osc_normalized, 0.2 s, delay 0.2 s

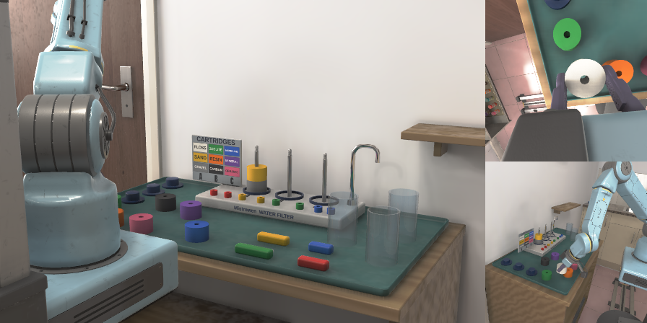R 449 355 90, 50 0 -86, 0 -100 0, 49. Base. Camera -558 -664 445, 84 50 -22, 51 -86 0

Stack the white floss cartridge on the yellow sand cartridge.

[0.208, -0.207, 0.082, 0.000, 0.000, 0.000, 0.31, 0.000, 0.000, 0.000]
